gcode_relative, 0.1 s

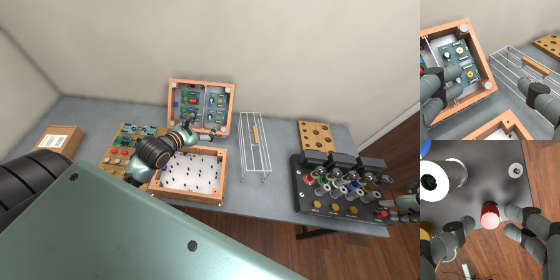R 534 -512 909, 0 0 -100, 3 -100 0, 31, tips 0 -25 146, 12 23 147, -12 23 147. L 472 219 1121, 90 -20 -38, -25 -96 -10, 59, tips 0 39 146, 12 -37 147, -12 -37 147. Base. Camera 117 30 1609, 50 24 -83, 43 -90 0

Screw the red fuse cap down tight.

T1 G91 G1 X0.2 Y-0.3 Z4.4 A0.1 B0.0 C11.3 S30.9
T2 G91 G1 X0.0 Y0.0 Z0.0 A0.0 B0.0 C0.0 S59.5
